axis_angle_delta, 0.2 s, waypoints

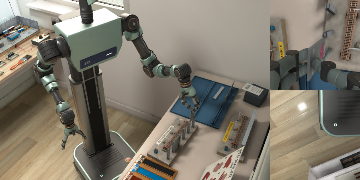R 99 -241 670, 0 0 -100, -1 100 0, 126, tips 0 -75 146, 12 74 147, -12 74 147. L 546 319 967, 35 5 -94, -88 -32 -35, 0, tips 0 3 142, 12 -13 148, -12 -13 148. Base. Camera 1397 -608 2139, -64 42 -64, 57 82 -4

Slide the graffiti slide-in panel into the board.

right position: 0.0 0.0 0.0
left position: 0.1 -0.3 -0.3; rotation: 0.95 0.32 0.02 1.8; thumb: 0.0 -0.5 -0.3; index: 0.0 0.6 -0.2; middle: 0.0 0.6 -0.2
base: 0.0 0.0 0.0
